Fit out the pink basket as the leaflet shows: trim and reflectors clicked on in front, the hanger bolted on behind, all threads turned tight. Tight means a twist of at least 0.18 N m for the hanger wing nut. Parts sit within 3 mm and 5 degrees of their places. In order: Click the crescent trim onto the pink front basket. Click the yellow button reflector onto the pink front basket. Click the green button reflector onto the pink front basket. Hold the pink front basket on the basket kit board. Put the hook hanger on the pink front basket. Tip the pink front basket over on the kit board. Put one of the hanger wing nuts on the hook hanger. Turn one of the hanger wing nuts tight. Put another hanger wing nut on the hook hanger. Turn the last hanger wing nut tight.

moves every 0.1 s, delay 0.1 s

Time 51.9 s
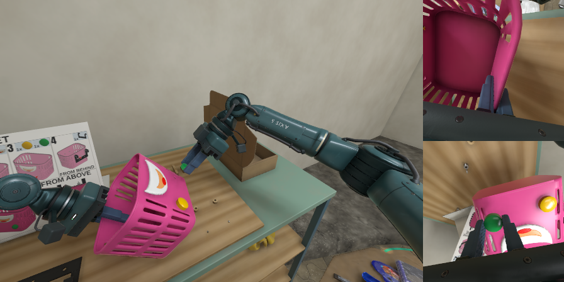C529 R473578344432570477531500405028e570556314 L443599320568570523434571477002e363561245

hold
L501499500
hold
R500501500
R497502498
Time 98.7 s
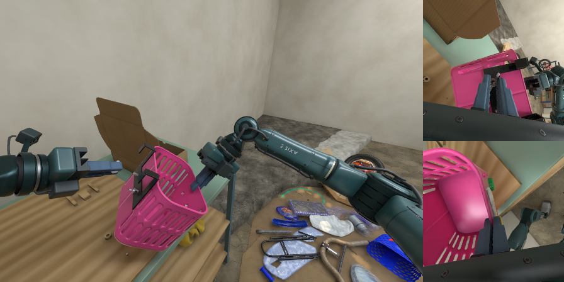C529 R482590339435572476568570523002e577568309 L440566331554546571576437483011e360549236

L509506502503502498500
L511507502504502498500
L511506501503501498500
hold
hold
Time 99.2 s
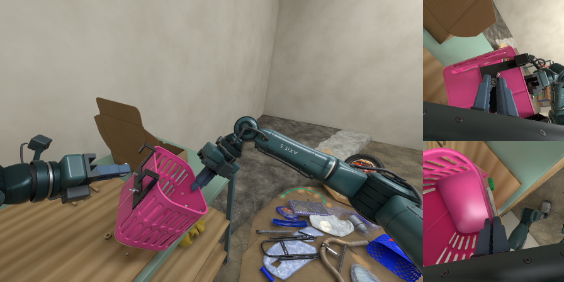C529 R482590339435572476568570523002e577568309 L444569332557541571573435479011e361550238

hold
L500500500
hold
L502501501
L503502502
L505504502
L505505502
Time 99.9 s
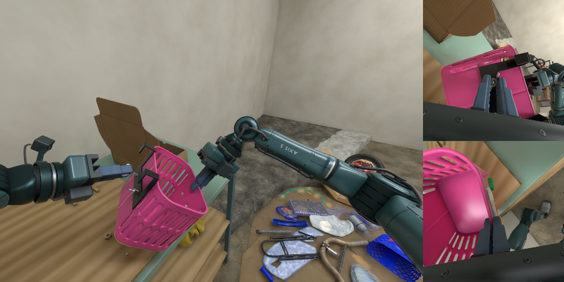C529 R482590339435572476568570523002e577568309 L445569333557541571573435479011e361551240

L506506502499501499500
L506506502e501499506
L505505501502503501500
L502502500508507503500
L501501500511511504500
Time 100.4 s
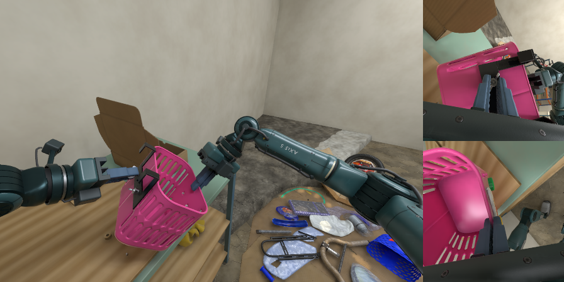C529 R482590339435572476568570523002e577568309 L448571333559540570573436475011e361551241

L501501500512513505500
L501501500512513505500
L501501499513513505500
L501501499513513505500
R498497499 L501501500512513505500
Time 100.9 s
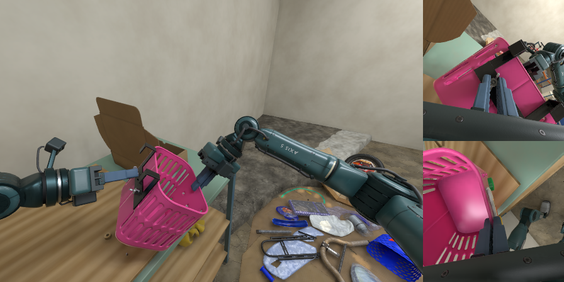C529 R482590339435572476568569523002e577568309 L448572333571530564568450447011e361552240

L502501500512513505500
L502501499513513505500
L502501499513513505500
L502501499513513505500
L502500499513513505500
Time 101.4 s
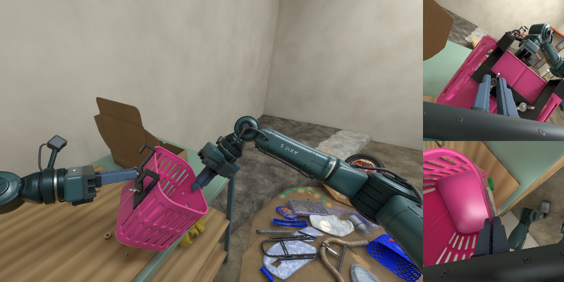C529 R482590339435572476568569523002e577568309 L448572333583523551556472422011e362560241

L502500499513513505500
L502500500513513504500
L502501500513513504500
L502501499510510504500
L502500499
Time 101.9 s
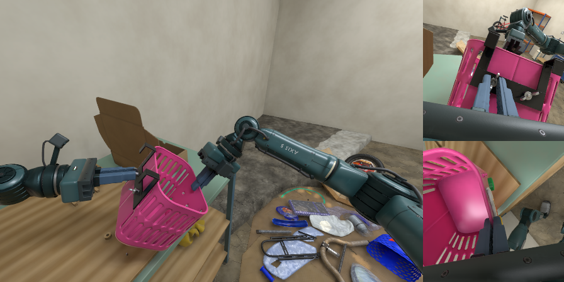C529 R482590339435572476568569523002e578568309 L448572333591520537539494408011e365566245

Le500498501
hold
hold
hold
L501501500501500500522
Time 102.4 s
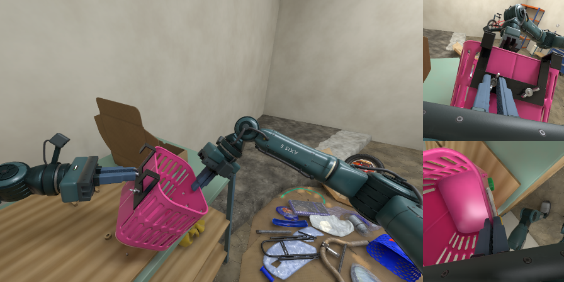C529 R482590339435572476568569523002e577568309 L448572333591520536538495408011e365565246

hold
L501500500500500500500
hold
hold
hold
L500500500498501504500
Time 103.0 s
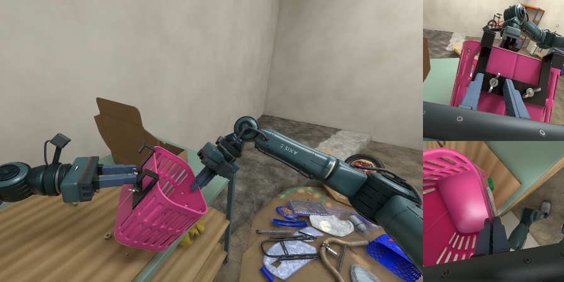C529 R482590339435572476568570523002e577568309 L448572333591520536538495408033e365566246

L500500500495501511500
L500500501493501516500
L500500501492500518500
L499500501492500518500
L499500500492500518500e503480515
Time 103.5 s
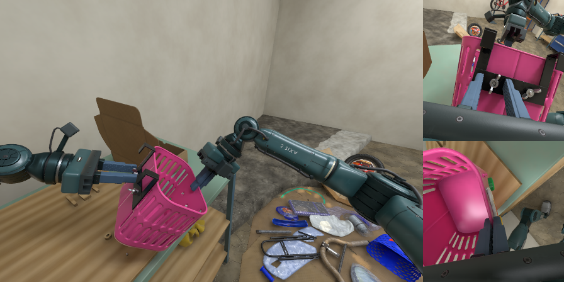C529 R482590339435572476568570523002e577568309 L448572334584543532538494408033e365558252

L499500500492501517500
L499499500492501517500
L496502500493499514500
L491507497495497507500
L488511498496496500500
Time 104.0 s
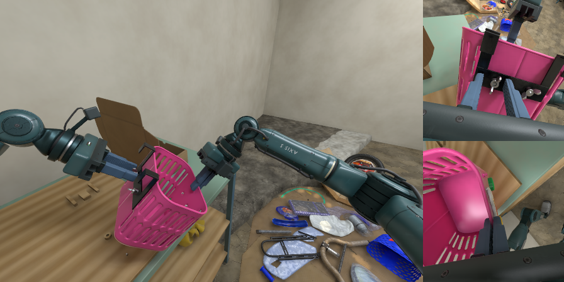C529 R482590339435572476568570523002e577568309 L446573333568569524541492409033e368551258

L486511504496496498500
L488508511496496498500
L491504515496496499500
L496499515496496499500
L501493515496496499500
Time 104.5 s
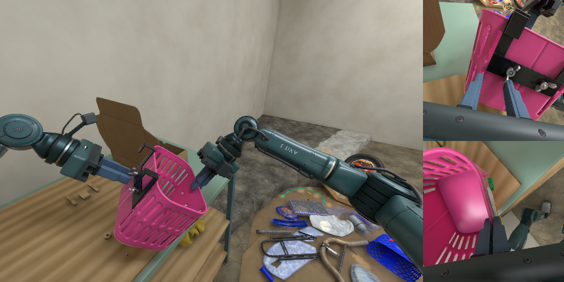C529 R482590339434572477568570522002e577568309 L441577338568569524546485413034e368552260

L506490512496495498500
L509489509496495498500
L510489506496496498500
L512487503496496498500
L513489496496495498500e501491503
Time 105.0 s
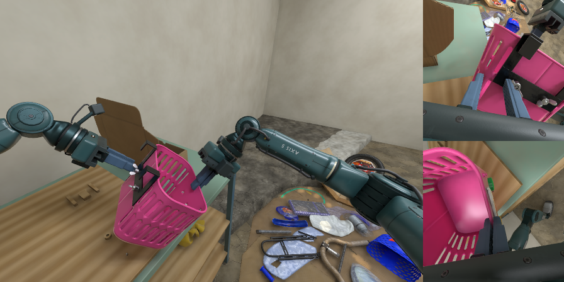C529 R482590339434571476567570523002e577568309 L444572343569569524552477418033e372550265

L512493488496495499500
L509498483496496499500
L504503482496496498500
L498508483496496498500
L494510486495496498500
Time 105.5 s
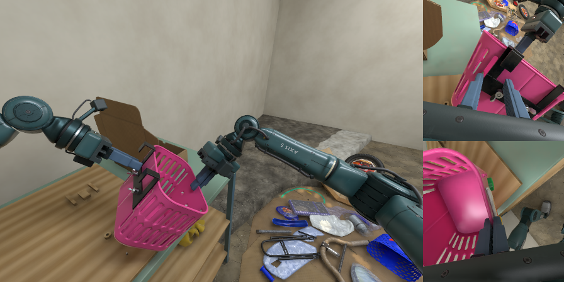C529 R482589338435572475568569525002e577568309 L448570335568569525558469425033e369548261

L492512488495496499500
L490514490495496499500
L487514495496496499500
L486511503496496498500
L487508510496496499500
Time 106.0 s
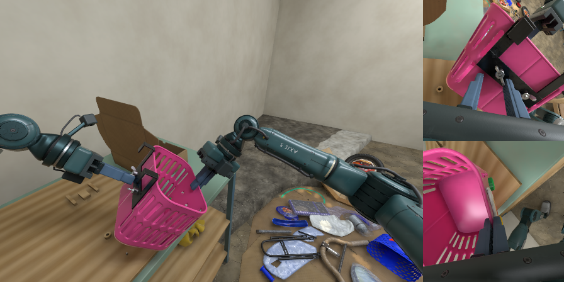C529 R482589339435572476568569523002e577568309 L443576332568569524562462431034e366550255

R500498499500499502500 L490504515496496499500
R501498499 L496498516496496499500
L501494515496495498500
L504491514496495499500
L506490512496495499500
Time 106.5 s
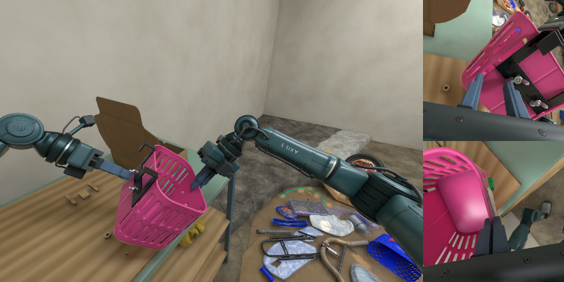C529 R482589339434571477568570522002e578568309 L441576339568569524566455440034e369550260

L509488509496495498500
L512487502496495498500e503491506
L513489495496496499500
L513492488496496499500
L510498484496496498500
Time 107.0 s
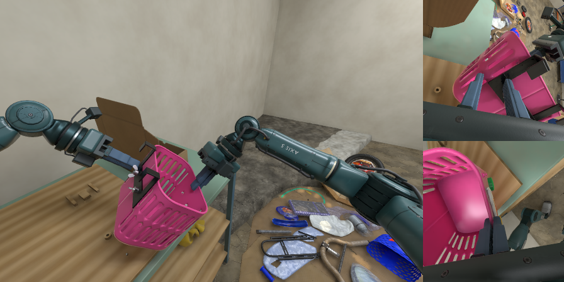C529 R482589339434571476567570524002e578568309 L446571340568569524569450448033e370548263

L505503482496496498500
L500506483496496498500
L497508483496496498500
L494511485495496499500
L491513488495496499500
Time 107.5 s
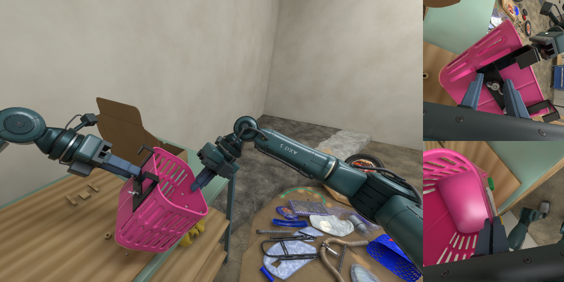C529 R482590339435572476568569524002e577568309 L446574331568569524572443459033e367549256

L488513495496496498500
L486512502496496498500
L487508509496496499500
L491503514496496499500
L495499516496496499500
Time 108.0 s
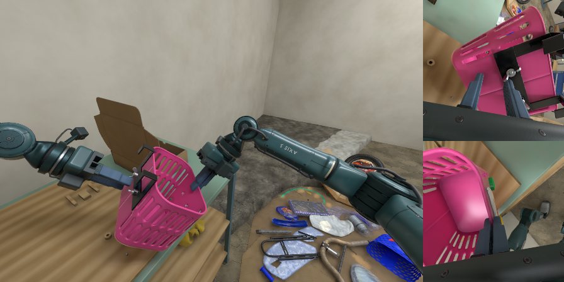C529 R482590339435572477569569523002e577568309 L441579332569569524572439468034e366550254

L498497516496495499500
L501493515496495499500
L504491514496495499500
L509488510496495498500e505492511
L513487503496495498500
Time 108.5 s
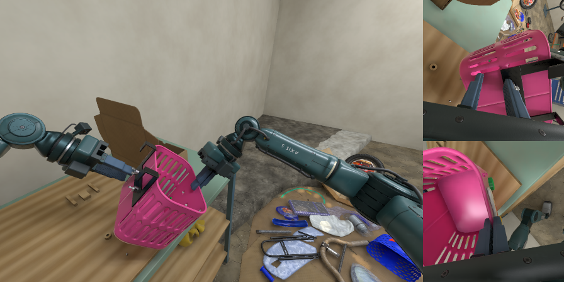C529 R482589339434572476568570523002e578568309 L441576339568569524573435478033e369549261

L514488495496496499500
L513492488496496499500
L510497484496496498500
L506501482496496498500
L503504482496496498500
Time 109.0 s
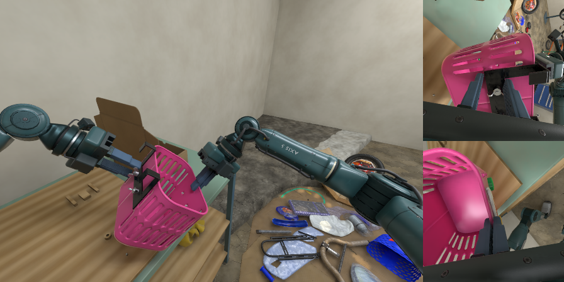C529 R482590338435571475567570525002e577568309 L447572335568569525573432489033e368547259

L501506481495496498500
L497509483495496498500
L492511489496496499500
L488513495496496499500
L486512502496496499500
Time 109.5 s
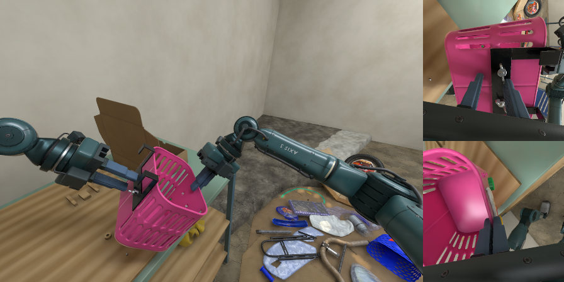C529 R482590339435572476568569524002e577568309 L446576328568569525571430500034e365548252

L487509508495496499500
L490504513495496499500
L494501515496496498500
L496498516496495498500
L499495516496495499500e505495512
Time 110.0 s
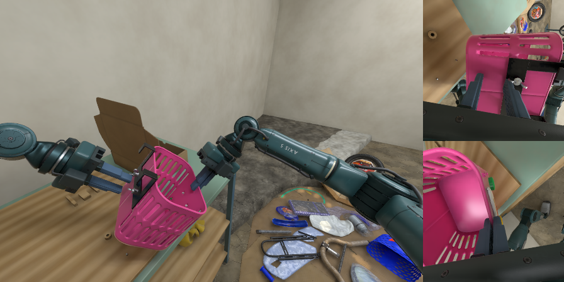C529 R482590339435572477569569522002e577568309 L441579333569569524568428511034e366549255

L504491514496495499500e505493513
L510488509496496499500e506492511
L513487504496496499500
L514488497497496498500
L514491489497495498500
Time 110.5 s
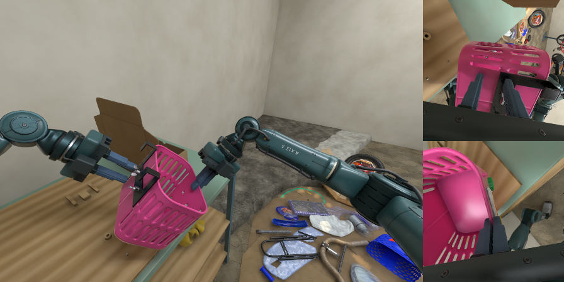C529 R482589339433571476567571523002e578568309 L444575337568569524566428522033e368546260

L510495485496495498500
L507499484496496498500
L505501487496497499500
L502501492
hold
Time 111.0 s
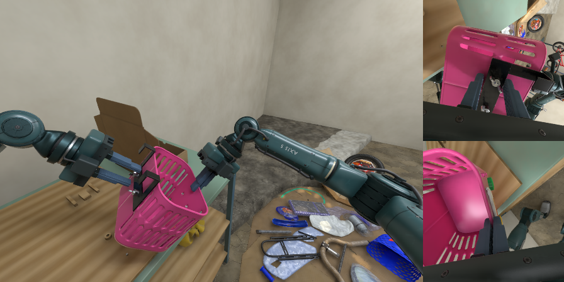C529 R482590339435572476568570524002e577568309 L448573331568569524562428531033e367545257

hold
hold
L501499505
L501498510500500500466
L501498508
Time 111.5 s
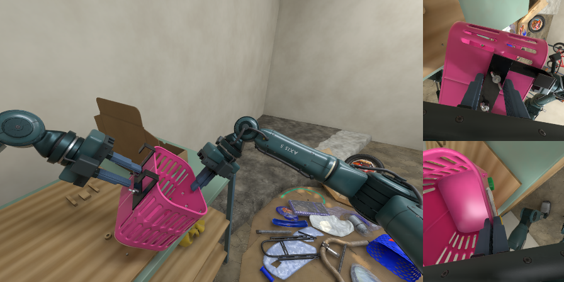C529 R482590339435572476568570524002e577568309 L448573333568569524562428531025e368545258

hold
hold
hold
hold
L500500500503503501500
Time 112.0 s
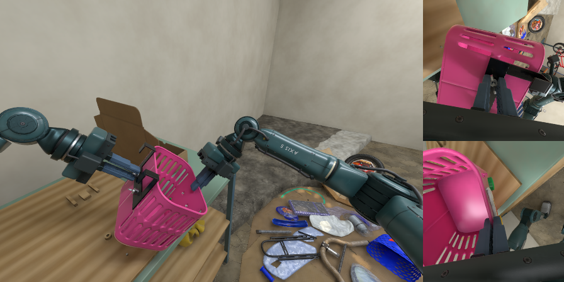C529 R482590339435572476568570524002e577568309 L448573333568569524562428531011e368545259

L500500500515515505500
L500500500528529509500
L500500500535536512500
L500500500537537513500e500505501
L501500500537537513500
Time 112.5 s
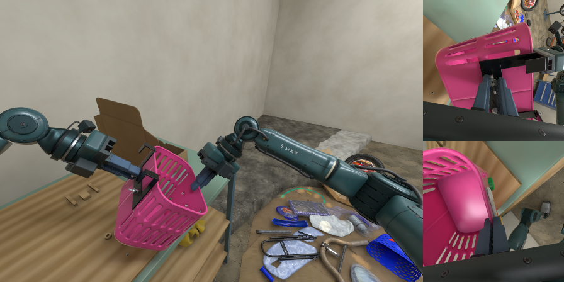C529 R482590339435572476568570524002e577568309 L448573333568569524571445457011e368548259

L501500500537537512500
L500500500536537512500
L500499500535535512500e500504500
L501499499523523508500
L501500499
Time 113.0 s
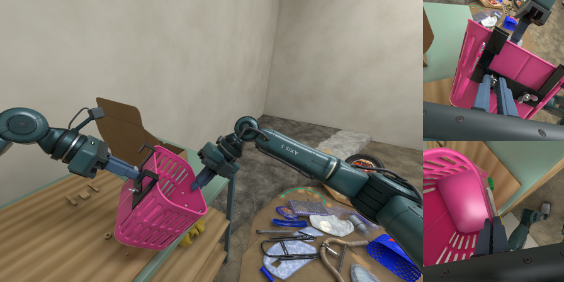C529 R482589339434572477568570524002e578568309 L448572333568569524542491410011e368550260

hold
hold
L500500500501501500516
hold
hold
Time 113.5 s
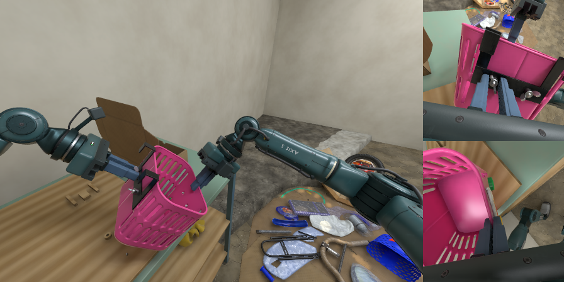C529 R482589339435572476568570524002e577568309 L448572333568569525540493409027e368550260

hold
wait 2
B498502505
B492509519
B485517537
B479523550
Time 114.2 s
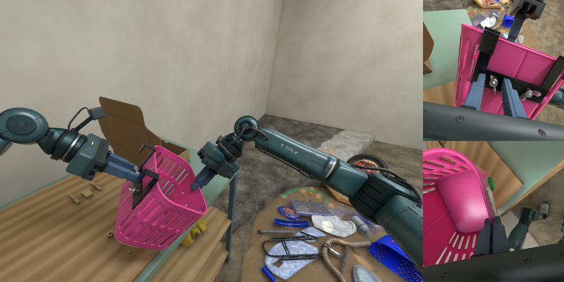C530 R482590339434571476568570523002e574568309 L448573333568569524540493409027e366550256

L498499498 B477524553
B480521546
B488513529
hold
hold
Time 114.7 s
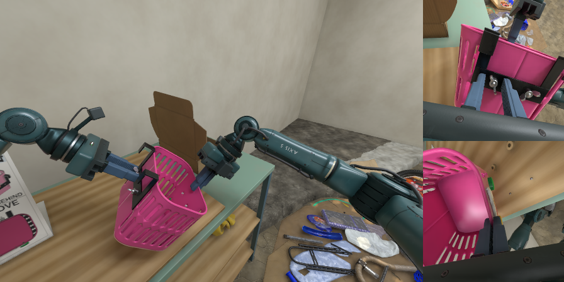C529 R482589339435572476568569524002e578568310 L448572333569568525540493409027e369550260

hold
hold
hold
hold
hold
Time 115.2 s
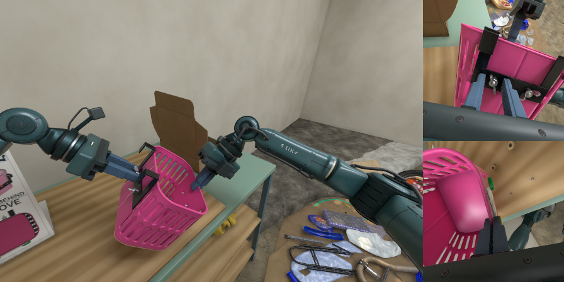C529 R482589339435572476568570524002e577568309 L448572333568569525540493409027e368550259

R500500500500500500500 L492492497
L483483493
L476475491
R498498499500500501500 L473471490
R490496498502499497500 L468467488
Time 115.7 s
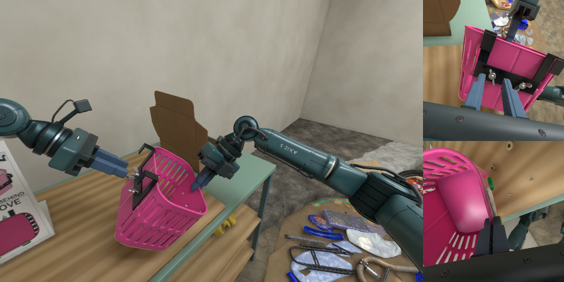C529 R482590339436573477569568524002e577568309 L439563330568569525540493409027e366548254

R479494497505498491500 L464464487
R467492496507497485500 L463463487
R459490495509497482500 L466466488
R454490495510496479500 L473473490
R452493495511496478500 L481480492
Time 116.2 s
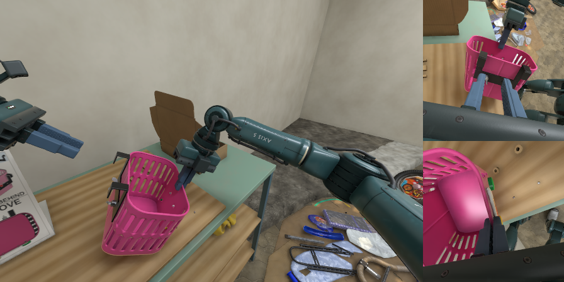C529 R467587337457589484582546534002e554554316 L423547324568569525540493409027e363544247

R450497495511495478500 L489489496
R452501495510495479500
R460504496507496482500
R469508497506497487500
R483512499503498494500
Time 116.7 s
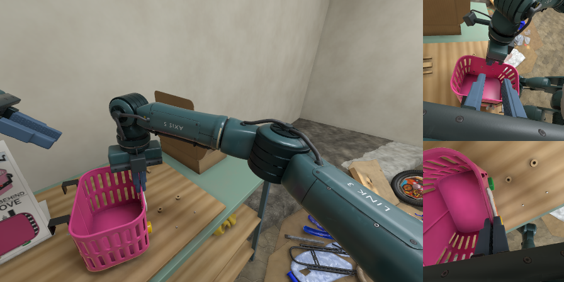C529 R443588334499600499589501545002e513541307 L419543323568569525540493409027e363543247

R494514500
R500513501
R500510500
R499506499
hold
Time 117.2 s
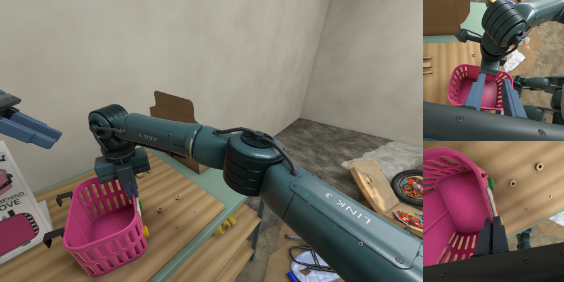C529 R441592334500600500589500546002e510543305 L419543323568569525540493409027e363543247

hold
hold
R499502498 L500500500
R499500498501500501528
R499499498
hold
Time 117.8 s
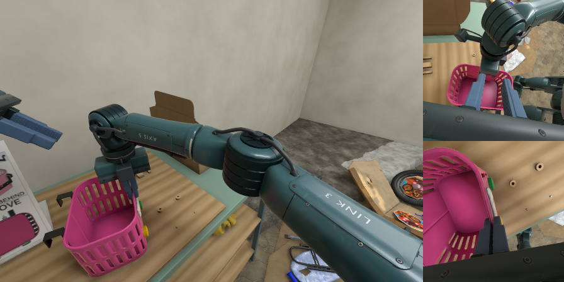C529 R441592334500600500589500546010e510543305 L419543323568569525540493409027e363543247

R500500500500500500500
R500500500
hold
R500498500
R500488500
